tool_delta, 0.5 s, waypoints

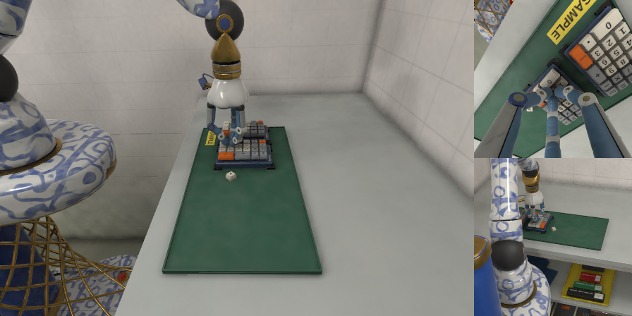R -26 315 577, 0 100 -1, 98 1 21, 6, tips 0 -11 147, 10 6 147, -9 5 147. Base. Camera 372, -2 54 84, 100 3 0

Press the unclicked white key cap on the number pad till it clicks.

R500501503500500513494t500508498i491494497m509495497
